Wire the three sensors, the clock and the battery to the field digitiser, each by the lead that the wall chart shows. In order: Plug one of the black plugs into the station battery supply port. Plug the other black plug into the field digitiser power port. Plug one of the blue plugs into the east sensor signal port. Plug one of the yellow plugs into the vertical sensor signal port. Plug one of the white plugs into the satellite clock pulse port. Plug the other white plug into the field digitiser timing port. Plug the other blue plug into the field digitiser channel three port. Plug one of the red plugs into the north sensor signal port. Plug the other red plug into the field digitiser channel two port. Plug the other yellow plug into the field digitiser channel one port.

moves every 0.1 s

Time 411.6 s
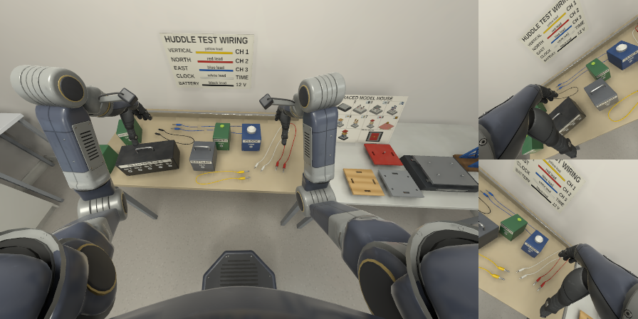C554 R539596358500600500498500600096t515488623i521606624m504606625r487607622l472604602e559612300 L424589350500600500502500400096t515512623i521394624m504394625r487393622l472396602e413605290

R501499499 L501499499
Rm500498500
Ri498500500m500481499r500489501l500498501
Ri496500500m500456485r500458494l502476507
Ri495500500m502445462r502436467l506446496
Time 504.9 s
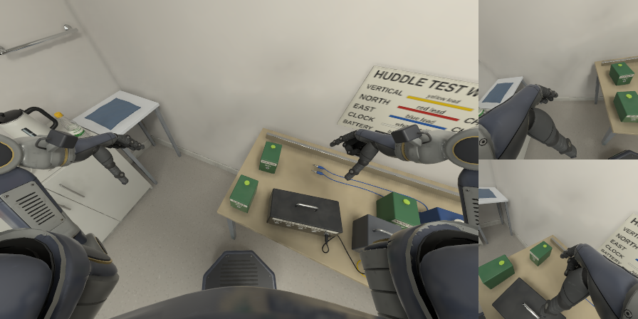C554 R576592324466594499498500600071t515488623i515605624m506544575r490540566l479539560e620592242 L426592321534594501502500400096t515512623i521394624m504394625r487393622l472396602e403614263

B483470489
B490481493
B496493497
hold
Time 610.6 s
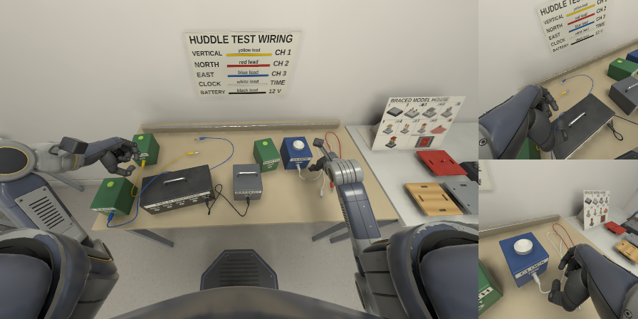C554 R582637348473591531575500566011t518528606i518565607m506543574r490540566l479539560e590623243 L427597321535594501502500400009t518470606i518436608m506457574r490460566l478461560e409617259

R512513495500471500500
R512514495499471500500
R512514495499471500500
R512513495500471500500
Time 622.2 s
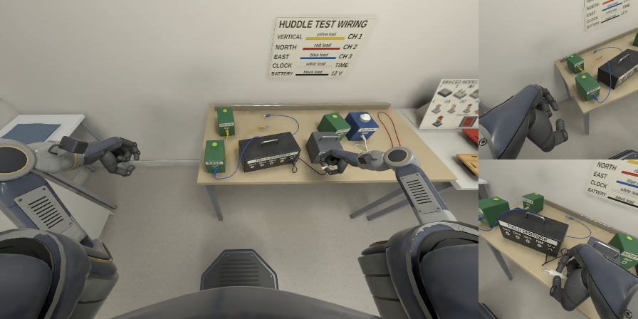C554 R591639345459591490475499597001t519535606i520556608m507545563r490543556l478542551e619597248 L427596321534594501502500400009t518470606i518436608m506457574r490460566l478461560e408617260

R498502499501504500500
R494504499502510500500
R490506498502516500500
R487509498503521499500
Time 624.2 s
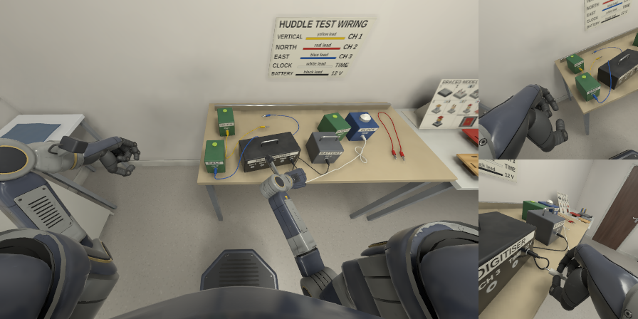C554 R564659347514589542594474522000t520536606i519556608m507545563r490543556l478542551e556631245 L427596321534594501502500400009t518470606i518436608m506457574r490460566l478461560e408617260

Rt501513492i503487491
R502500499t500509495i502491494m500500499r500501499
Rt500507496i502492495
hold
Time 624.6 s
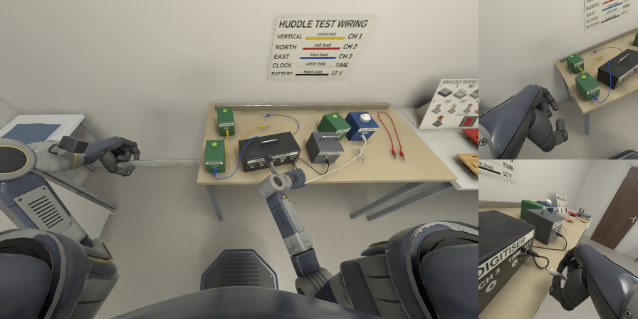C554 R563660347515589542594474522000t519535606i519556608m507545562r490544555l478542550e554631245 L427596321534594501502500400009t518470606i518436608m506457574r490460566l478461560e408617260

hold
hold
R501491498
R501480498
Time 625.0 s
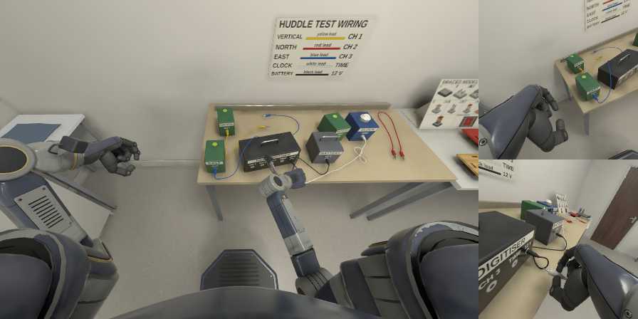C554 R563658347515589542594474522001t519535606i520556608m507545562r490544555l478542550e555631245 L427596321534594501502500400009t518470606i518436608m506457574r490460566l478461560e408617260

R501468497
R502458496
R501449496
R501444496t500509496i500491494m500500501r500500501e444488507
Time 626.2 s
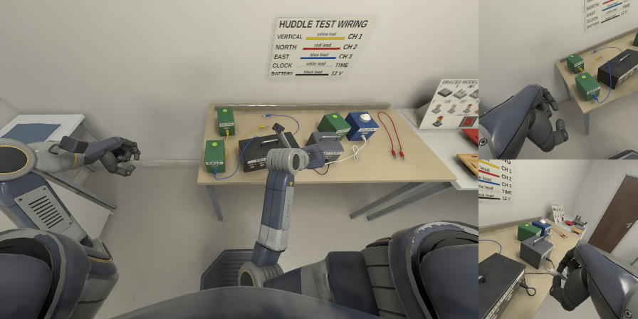C554 R564619345515590542594474522000t519535606i519556608m507545562r490544555l478542550e517620251 L427596321534594501502500400009t518470606i518436608m506457574r490460566l478461560e408617260

hold
Rm500500501
hold
R502500499
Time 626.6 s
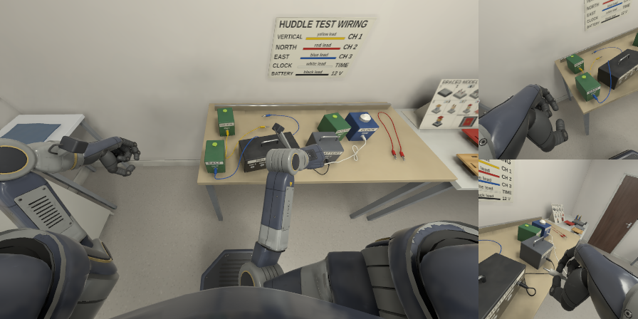C554 R564619345515589542594474522000t519535606i520556608m507545562r490544555l478542550e517621251 L427596321534594501502500400009t518470606i518436608m506457574r490460566l478461560e408617260

hold
R501500499
hold
hold
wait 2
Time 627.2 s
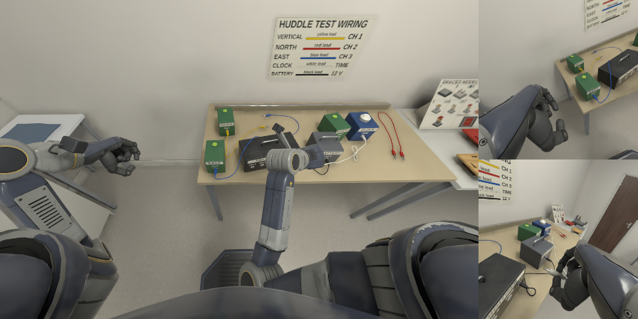C554 R564619345515589542594474522000t519535606i520556608m507545563r490544555l478542550e517621251 L427596321534594501502500400009t518470606i518436608m506457574r490460566l478461560e408617259

R501501499
R499503499e504502499
R497505499500499501500e510505498
R495508500500497501500e515508497
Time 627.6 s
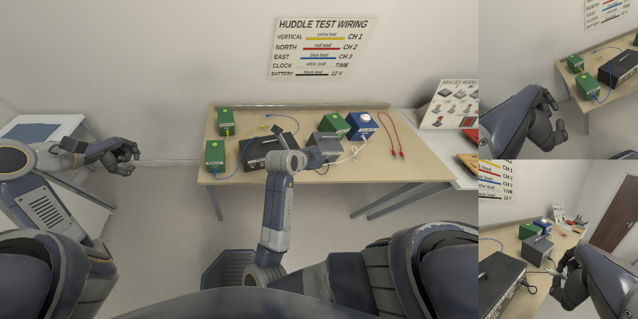C554 R563620345514590542594474522000t519535606i520556608m507545563r490544555l478542550e520622250 L427596321535594501502500400009t518470606i518436608m506457574r490460566l478461560e409617259

R494511500500496501500e519510495
R493513499500496501500e524511494
R492516499499496501500e530511494
R493518498499495501500t500508497e534511494
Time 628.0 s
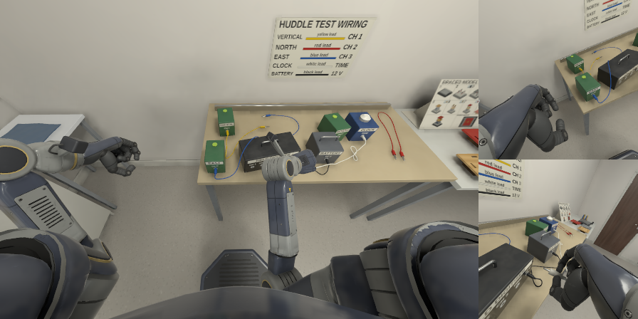C554 R559628345510590542592476529000t519535606i520556608m507545563r490544555l478542550e531627247 L427596321535594501502500400009t518470606i518436608m506457574r490460566l478461560e408617260

R494520497499495502500e538511493
R495522496499495502500t500509496i501491494
R498521496499495502500
R501517496500496502500
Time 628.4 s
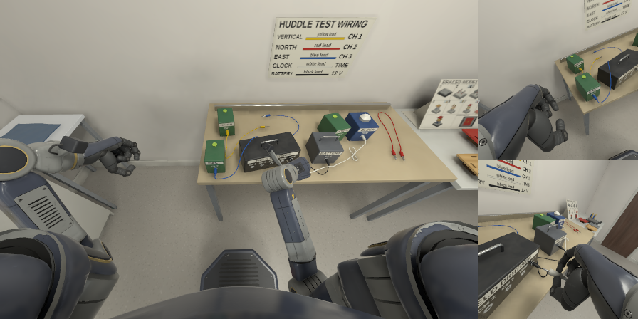C554 R557637344505590542590478536000t519535606i520556608m507545563r490544555l478542550e550631245 L427596321535594501502500400009t518470606i518436608m506457574r490460566l478461560e408617260

R503512497500497502500t501511495i501489493e550500508
R505508498499498501500t501513493i501487491e546497513
R505506498499499501500t502514492i502486490e545493516
R506506497499499501500t501510495i501489493m500500499e544490516
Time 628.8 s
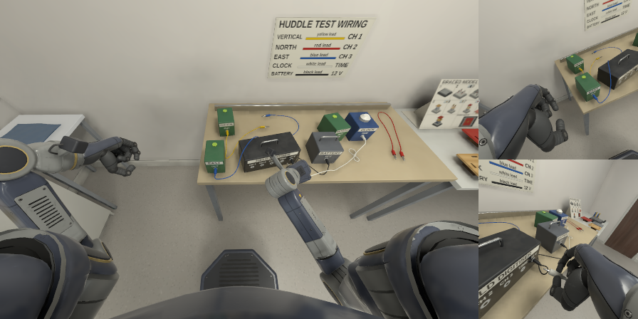C554 R558641344502591542590479539000t519535606i519555608m507545563r490544555l478542550e572629250 L427596321535594501502500400009t518470606i518436608m506457574r490460566l478461560e408617259

R507505498499499501500t501508497i500492495e542487517
R509504499t501509496i502490494e538485518
R509502499499500501500t501511494i502489492e534483517
R509501500499500502500t501508496i502492495e530483517
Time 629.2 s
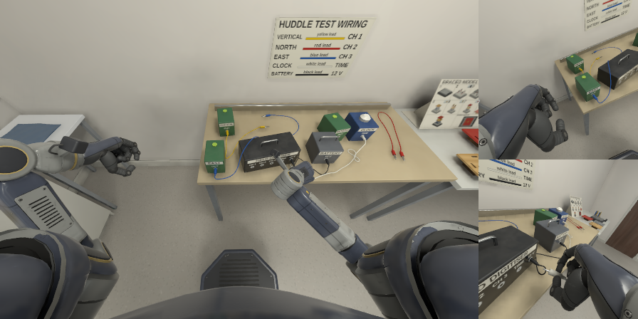C554 R562643344501591541590481540001t519535606i522556608m507545562r490544555l478542550e589623258 L427596321534594501502500400009t518470606i518436608m506457574r490460566l478461560e408617259

R509499500m500500501e526483516
R509498500500501501500i498491494e521484514
R507497501e516486512
R506497501499501500500i501492495e512489510
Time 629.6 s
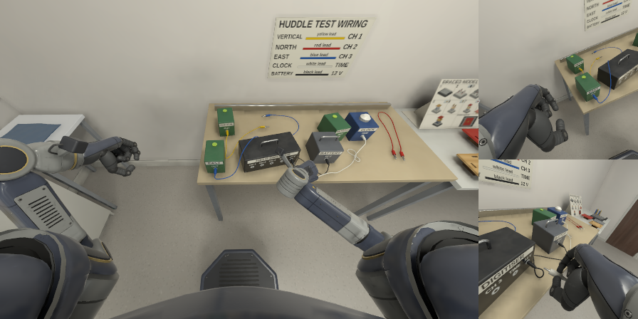C554 R565642344500591541590482539000t519535606i519555608m507545563r490544555l478542550e599615264 L427596321534594501502500400009t518470606i518436608m506457574r490460566l478461560e408617259

R504498500e508492507
R502499499e505495504
R501499499
hold
hold
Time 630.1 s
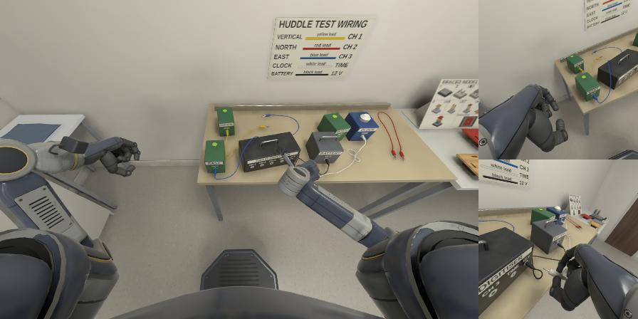C554 R566642345501591540591482538001t519535606i520556608m507545563r490544555l478542550e602613266 L427596321534594501502500400009t518470606i518436608m506457574r490460566l478461560e408617259

R499506500501502500500
R498513501501504499500
R496521503501506497500
R495526504502507497500
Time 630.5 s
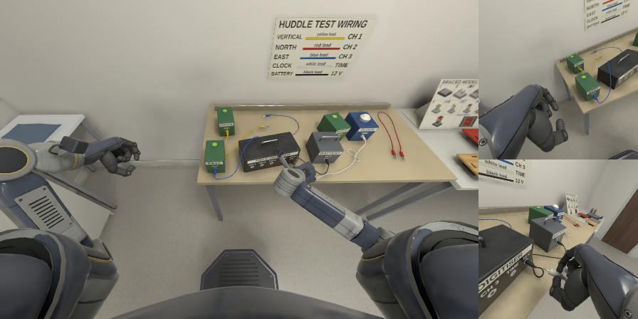C554 R565646345504591541592481534001t519535606i520556608m507545563r490544555l478542550e598616267 L427596321534594501502500400009t518470606i518436608m506457574r490460566l478461560e408617259

R495527504502507497500e483510508
R496526503501507496500e483508509
R497520502501506497500
R498512501501504499500
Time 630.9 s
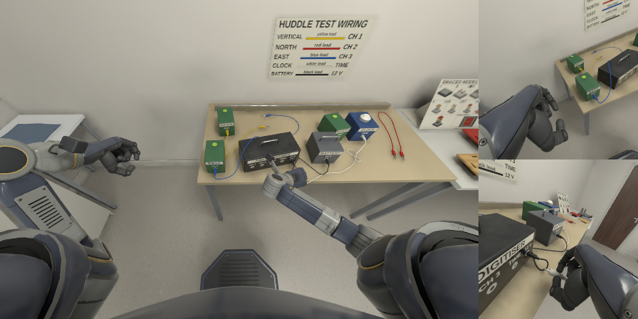C554 R563658347514590542594475523001t519535606i520556608m507545563r490544555l478542550e591619270 L427596321534594501502500400009t518470606i518436608m506457574r490460566l478461560e408617259

R499506500
R500501499
hold
hold
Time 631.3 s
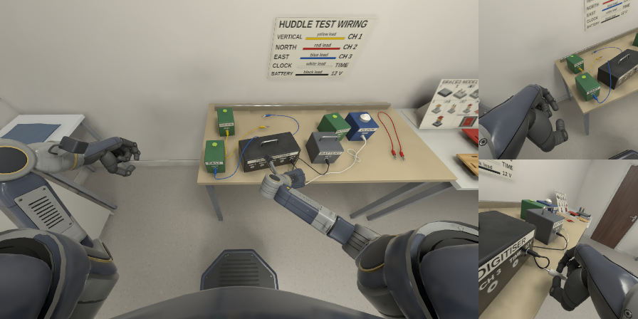C554 R563660348514590542594475521001t519535606i520556608m507545563r490544555l478542550e589620270 L427596321534594501502500400009t518470606i518436608m506457574r490460566l478461560e408617259

R499502506498500500500
R497506515496500501500
R496509520495500502500
R496508522495499502500t501510496i501490494
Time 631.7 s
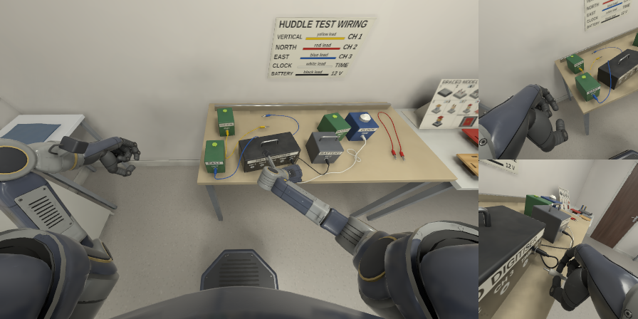C554 R562663355513592536595478523001t519535606i520556608m507545563r490544555l478542550e586620275 L427596321534594501502500400009t518470606i518436608m506457574r490460566l478461560e408617259

R497505518497499501500t501512494i501489492
R498502512499500501500t501514493i502487491
R499500505t501513494i502488492
R500499500500500500500t501508496i498491494m500500499
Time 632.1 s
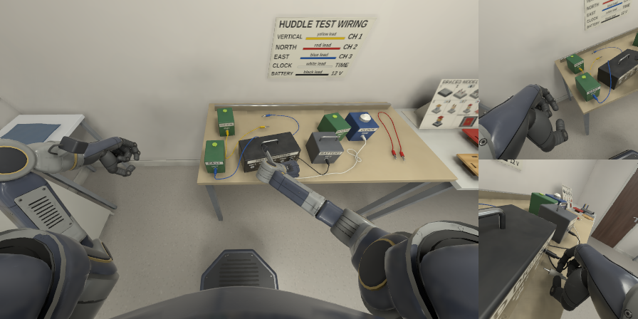C554 R560664359512593534595479524000t518535606i520556608m507545563r490544555l478542550e584619280 L427596321534594501502500400009t518470606i518436608m506457574r490460566l478461560e408617259

R500499499i500492495
hold
hold
R500500501498498500500
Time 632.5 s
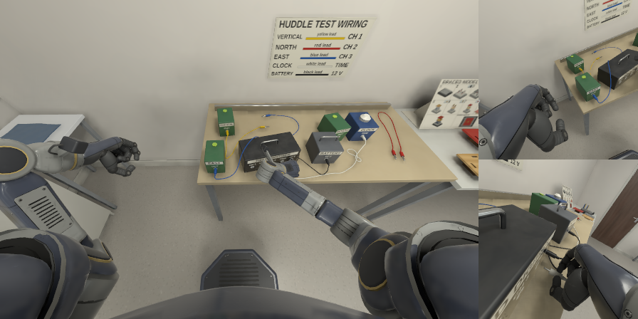C554 R560664359512593534595479524000t519535606i519556608m507545562r490544555l478542550e584618281 L427596321534594501502500400009t518470606i518436608m506457574r490460566l478461560e408617259

R500499503497497500500
R500499504498498500500e501495509
R499499505
R499499505
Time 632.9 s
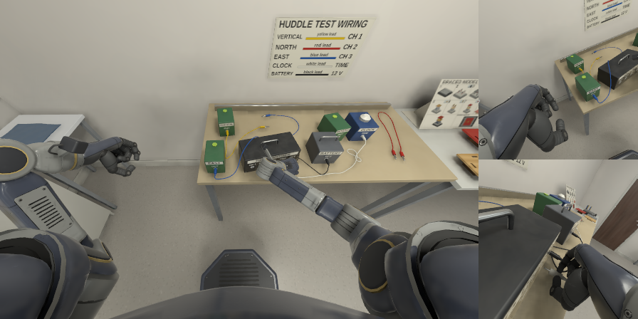C554 R560664362511594531594480527000t519535606i519556608m507545562r490544555l478542550e584617283 L427596321534594501502500400009t518470606i518436608m506457574r490460566l478461560e408617259

R499500503
R500500502
R500499502
R499499503
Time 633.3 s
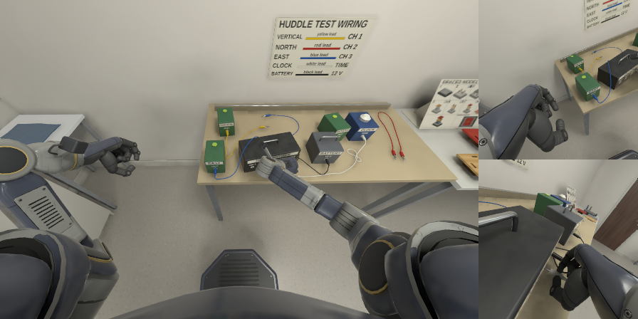C554 R559664363511594532594480527000t519535606i519556608m507545562r490544555l478542550e584616285 L427596321534594501502500400009t518470606i518436608m506457574r490460566l478461560e408617259

R499499503
hold
Rt501510496i502490494m500500501
Rt501511494i502488492
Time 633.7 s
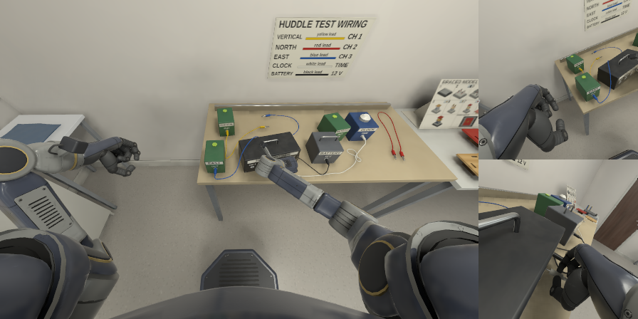C554 R559664364511594531594480527000t519535606i519556608m507545562r490544555l478542550e583616286 L427596321534594501502500400009t518470606i518436608m506457574r490460566l478461560e408617259

Rt501513493i503487491
R500499501t502516491i503484489
R498499504t502517490i502482487
R497499506
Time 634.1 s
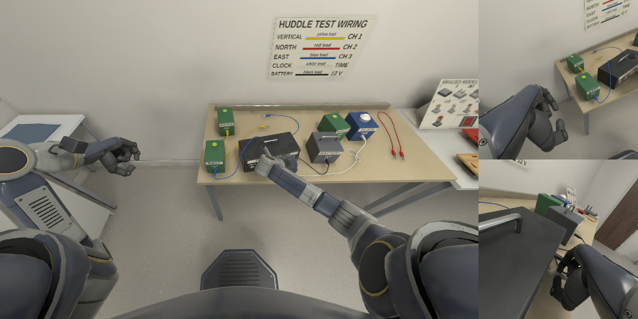C554 R559664365511594531594480527000t518535606i519556608m507545563r490544555l478542550e583616286 L427596321534594501502500400009t518470606i518436608m506457574r490460566l478461560e408617260

R498499507i504483488
R498498507
R498498508
R498499508
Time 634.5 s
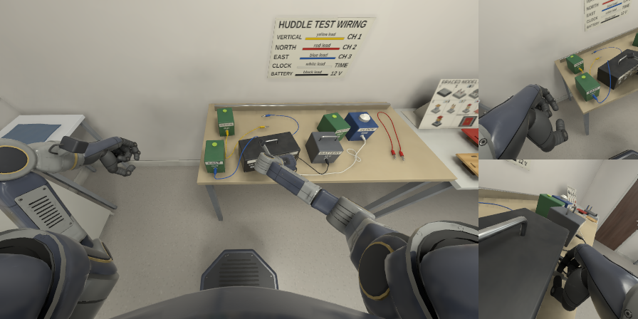C554 R558664367511594531594480527000t517536606i519556608m507545563r490544555l478542550e582615289 L427596321534594501502500400009t518470606i518436608m506457574r490460566l478461560e408617260

R498499506
hold
hold
hold
R498498505498501511500
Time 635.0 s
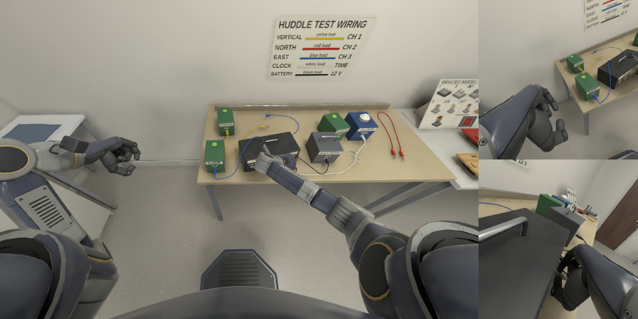C554 R558664368511594531594480527000t517536606i519556608m507545563r490544555l478542550e581615289 L427596321534594501502500400009t518470606i518436608m506457574r490460566l478461560e408617260

R498498504496502520500
R499498505497501515500
R499498506
R497497506
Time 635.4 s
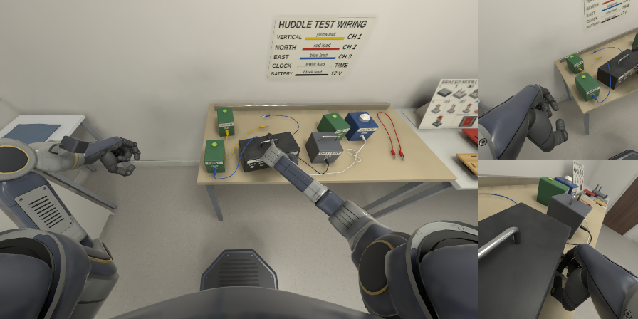C554 R557664368493596526597500525000t517536606i519556608m507545563r490544555l478542550e583616287 L427596321534594501502500400009t518470606i518436608m506457574r490460566l478461560e408617260

R495497506
R496497506e501496507
R497496507501499501500t503517490
R497498507
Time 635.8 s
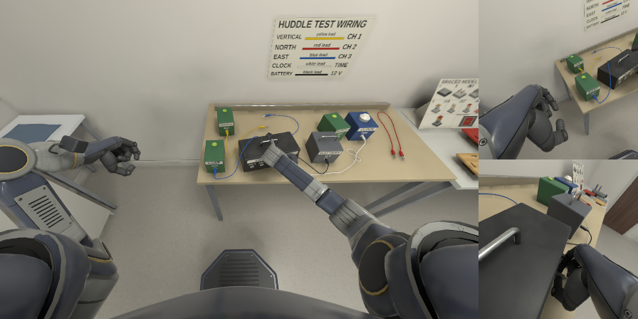C554 R557664368493596526597500524000t516536606i519556608m507545563r490544555l478542550e583615287 L427596321534594501502500400009t518470606i518436608m506457574r490460566l478461560e407617260

R497499507
R497499507
R497498508
hold
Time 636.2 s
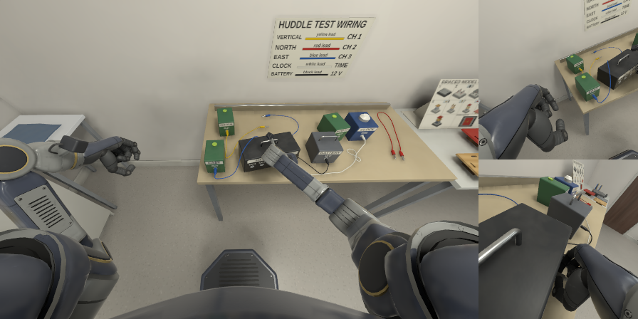C554 R557664368493596526597500524000t515536606i518556608m507545563r490544555l478542550e583615288 L427596321534594501502500400009t518470606i518436608m506457574r490460566l478461560e408617261

hold
hold
R499498501
R501499496
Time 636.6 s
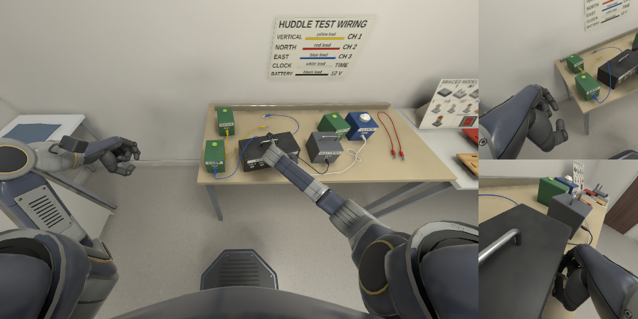C554 R557664368493596527597500525000t515536606i518556608m507545563r490544555l478542550e584615287 L427596321534594501502500400009t518470606i518436608m506457574r490460566l478461560e408617260

R501500496
hold
R500499497t503515491i503484489
Rt503511493i503488492m500500499
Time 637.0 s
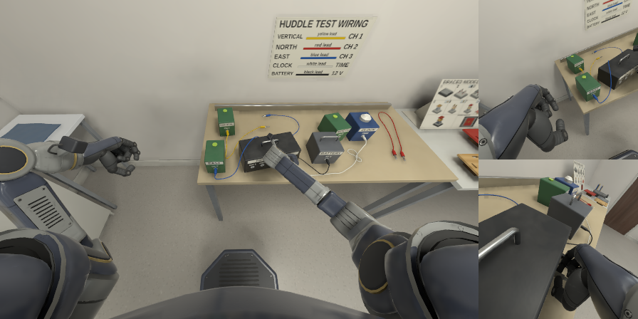C554 R558664366493596527597500525000t516536606i519556608m507545563r490544555l478542550e584616284 L427596321534594501502500400009t518470606i518436608m506457574r490460566l478461560e408617259

Rt501507496i501492495
R500499499t500503499i500497499
R500499501t500499500i500501500m500500501
Rt500498500i500502500m500500501
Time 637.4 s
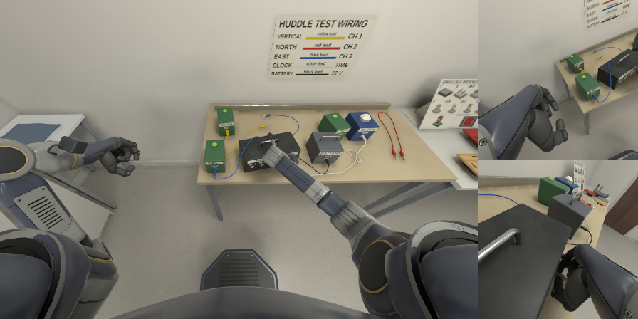C554 R558664367493596527597500525002t516534606i518557609m507545562r490544555l478542550e584616285 L427596321534594501502500400009t518470606i518436608m506457574r490460566l478461560e408617259

Rt501497500i500503500
Rt500496500i499504500
R500499500t501496500i499506499m500499505r500498504l501499504
R500493499t501499500i500504499m500499506r500496505l500499503
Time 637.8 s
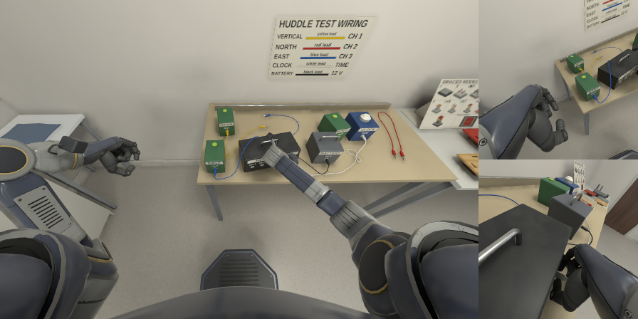C554 R558664367493596527597500525008t516530606i518561608m507545564r490543556l478541551e584616285 L427596321534594501502500400009t518470606i518436608m506457574r490460566l478461560e408617259

R501487498m500500506r500499505l501498506
R502484497501500500500m500500506r500499503l500499502
R501482496502500500500m500499505l501498503
R502476493503500501500r500500502l501499503e507497498
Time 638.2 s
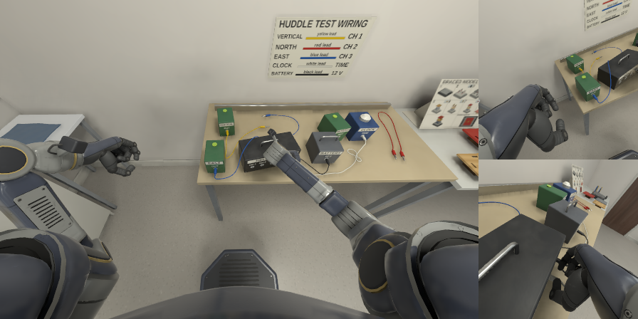C554 R558656366492595529597500525008t517531606i518563608m507544573r490540561l478539556e585615285 L427596321534594501502500400009t518470606i518436608m506457574r490460566l478461560e408617259

R503470489504500501500m500500502r500500502e510497495
R504462485505500501500r500500502e510499492
R504457482506500502500r500500502l500500501e509499492
R504460484506500502500r500500502l500500501e508498494
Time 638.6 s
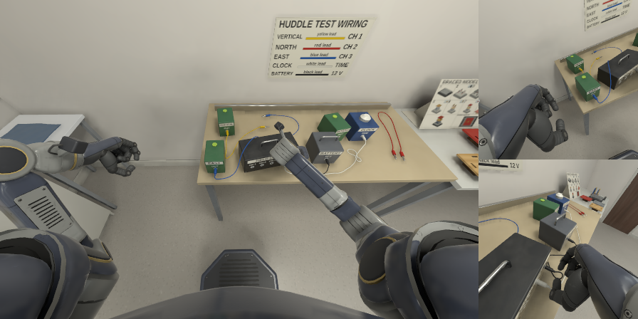C554 R559639360490592537597500525008t517531606i518563608m507544574r490541564l479539559e590615282 L427596321534594501502500400009t518470606i518436608m506457574r490460566l478461560e408617259

R503466487505500501500r500500502e506498498
R502475490503500500500e504498500
R502484493502500500500e502498501
R501492497
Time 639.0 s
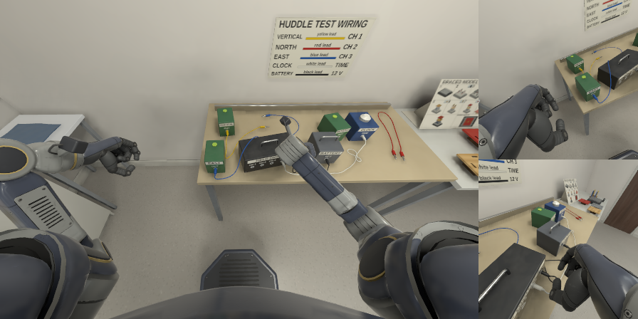C554 R560629357490591541597500525008t517531606i518563608m507544574r490541566l479539559e592614281 L427596321534594501502500400009t518470606i518436608m506457574r490460566l478461560e408617259

hold
hold
hold
B501498502
B504491509
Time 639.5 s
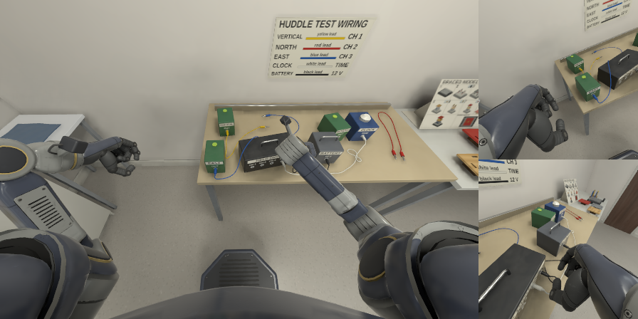C554 R560629357490591541597500525008t517531606i518563608m507544574r490541566l479539559e592614281 L427596321534594501502500400009t518470606i518436608m506457574r490460566l478461560e408617259

B508480519
B513470529
B517462537
B521455544
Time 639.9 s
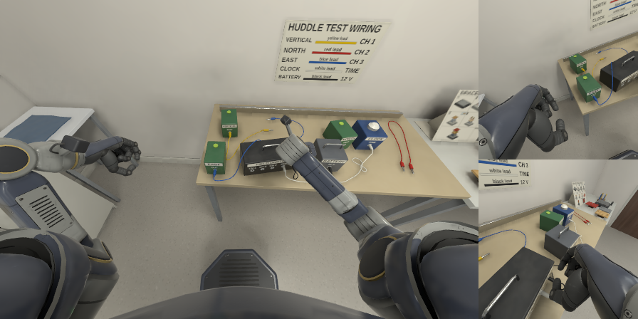C554 R561629357490591541597500525008t517531606i518563608m507544574r490541566l479539559e593614281 L428596321535594501502500400009t518470606i518436608m506457574r490460566l478461560e409617260

B524449549
B526445554
B527443557
B527443558
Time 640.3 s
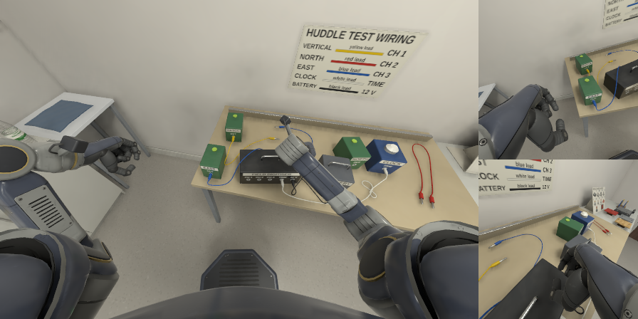C554 R560629357490591541597500525008t517531606i518563608m507544574r490541566l479539559e594614285 L427596321534594501502500400009t518470606i518436608m506457574r490460566l478461560e411617259

B527443556
B526445553
B523450549
B520456544
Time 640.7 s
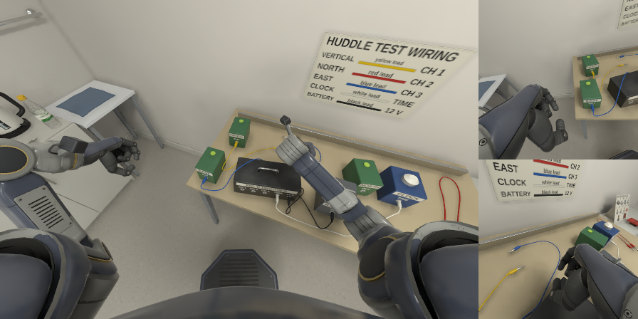C554 R560629357489591541597500525008t517531606i518563608m507544574r490541566l479539559e593614284 L427596321534594501502500400009t518470606i518436608m506457574r490460566l478461560e409617259

B517463537
B513472528
B508481518
B504491509
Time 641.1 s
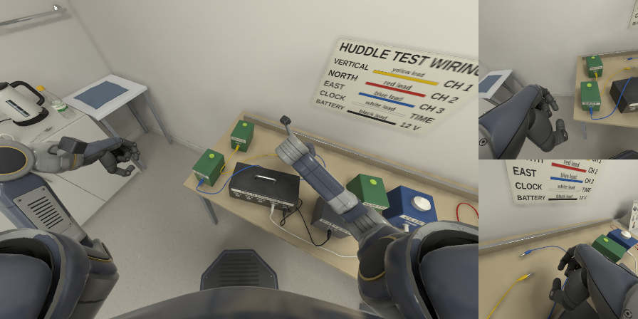C554 R560629356489591541597500525008t517531606i518563608m507544574r490541566l479539559e591614281 L427596320534594501502500400009t518470606i518436608m506457574r490460566l478461560e408617259

hold
hold
hold
hold
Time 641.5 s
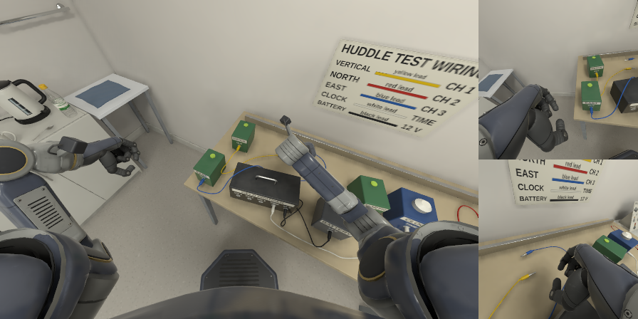C554 R560628357490591541597500525008t517531606i518563608m507544574r490541566l479539559e593614281 L427596321535594501502500400009t518470606i518436608m506457574r490460566l478461560e409617260

hold
hold
hold
R500499498
